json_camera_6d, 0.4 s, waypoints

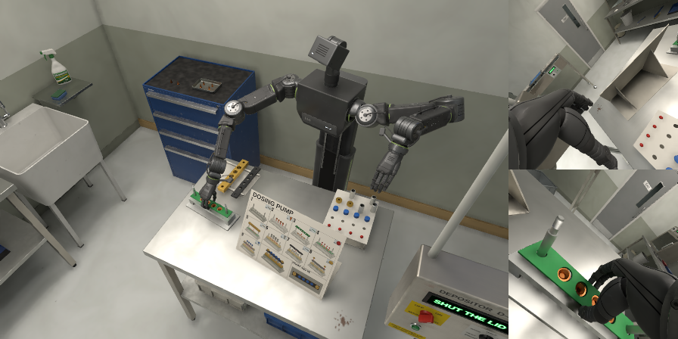R -209 164 1570, 2 67 74, -58 61 -53, 35, tips 12 14 104, 20 62 105, 5 62 105, -8 36 47, -19 35 43. L 449 36 1174, 5 69 72, 64 -58 50, 81, tips 13 10 103, 18 -89 104, 3 -90 105, -11 -90 102, -24 -88 86. Base. Camera 2197, -5 -69 -72
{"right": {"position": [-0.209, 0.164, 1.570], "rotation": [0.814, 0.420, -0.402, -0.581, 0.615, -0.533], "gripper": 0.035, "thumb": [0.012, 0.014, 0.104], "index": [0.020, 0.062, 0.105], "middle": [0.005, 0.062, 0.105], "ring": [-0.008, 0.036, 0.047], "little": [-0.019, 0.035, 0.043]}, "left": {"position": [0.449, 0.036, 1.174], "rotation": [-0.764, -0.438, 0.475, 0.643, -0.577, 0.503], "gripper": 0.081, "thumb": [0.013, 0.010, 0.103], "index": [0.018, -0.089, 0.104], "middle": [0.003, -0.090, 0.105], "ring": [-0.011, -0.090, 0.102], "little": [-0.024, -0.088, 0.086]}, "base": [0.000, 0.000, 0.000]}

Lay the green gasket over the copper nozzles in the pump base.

{"right": {"position": [-0.207, 0.165, 1.570], "rotation": [0.813, 0.420, -0.402, -0.581, 0.615, -0.533], "gripper": 0.020, "thumb": [0.013, 0.029, 0.101], "index": [0.020, 0.055, 0.104], "middle": [0.005, 0.053, 0.102], "ring": [-0.008, 0.035, 0.047], "little": [-0.018, 0.035, 0.043]}, "left": {"position": [0.449, 0.036, 1.174], "rotation": [-0.764, -0.437, 0.475, 0.643, -0.577, 0.503], "gripper": 0.081, "thumb": [0.013, 0.010, 0.103], "index": [0.018, -0.089, 0.104], "middle": [0.003, -0.090, 0.105], "ring": [-0.011, -0.090, 0.102], "little": [-0.024, -0.088, 0.086]}, "base": [0.000, 0.000, -0.001]}
